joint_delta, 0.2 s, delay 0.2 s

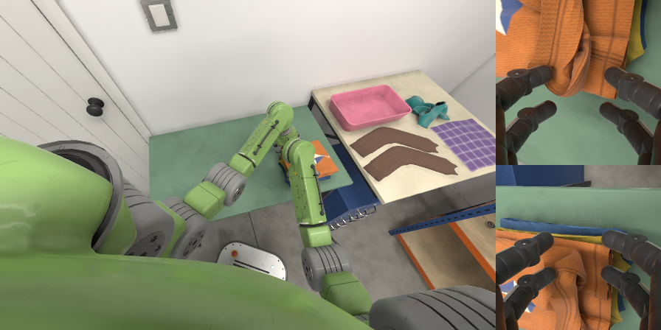R joints -25 -15 50 73 113 130 30, 478 -100 866, 19 -27 -94, -52 79 -33, 40, tips 18 -28 146, 18 28 146, -18 29 147, -18 -30 147. L joints -16 13 41 44 43 -100 -9, 615 -12 866, 20 -27 -94, -53 78 -34, 43, tips 19 30 147, 18 -30 146, -18 -28 146, -18 29 146. Torso joints 738. Base. Camera 96 20 1567, 46 15 -87, 30 -95 0

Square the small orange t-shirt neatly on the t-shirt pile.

R533506513493547535460501t500500500i500500500m500500500r500501500 L484550494445480440545498t500500500i500500500m500500500r500500500 B500500500
